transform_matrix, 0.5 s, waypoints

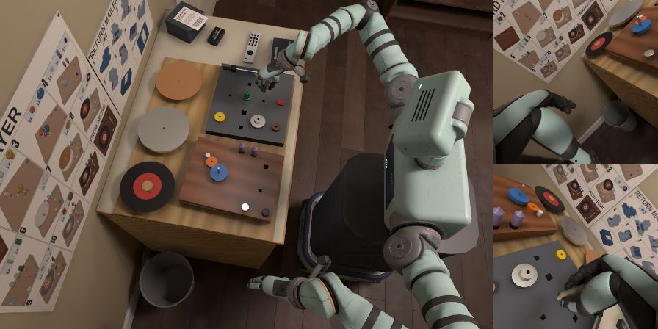R 522 -258 157, 0 0 -100, 97 23 0, 8, tips 13 27 105, 20 47 105, 5 47 106. L 430 358 192, 0 1 -100, -100 0 0, 81, tips 13 10 103, 18 -89 104, 3 -90 105. Base. Camera 521 422 1095, 2 -39 -92, -99 -16 4
right matrix: -0.226 0.974 -0.004 0.522 0.974 0.226 -0.002 -0.258 -0.001 -0.005 -1.000 0.157; gripper: 0.008; thumb: 0.013 0.027 0.105; index: 0.020 0.047 0.105; middle: 0.005 0.047 0.106
left matrix: 0.001 -1.000 -0.001 0.430 -1.000 -0.001 0.006 0.358 -0.006 0.001 -1.000 0.192; gripper: 0.081; thumb: 0.013 0.010 0.103; index: 0.018 -0.089 0.104; middle: 0.003 -0.090 0.105
base: 0.000 0.000 0.000

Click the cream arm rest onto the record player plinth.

right matrix: -0.067 0.998 -0.005 0.515 0.998 0.067 0.000 -0.148 0.001 -0.005 -1.000 0.157; gripper: 0.000; thumb: 0.013 0.035 0.103; index: 0.020 0.045 0.104; middle: 0.005 0.043 0.104
left matrix: -0.001 -1.000 -0.001 0.430 -1.000 0.001 0.001 0.359 -0.001 0.001 -1.000 0.192
base: 0.000 0.001 0.000
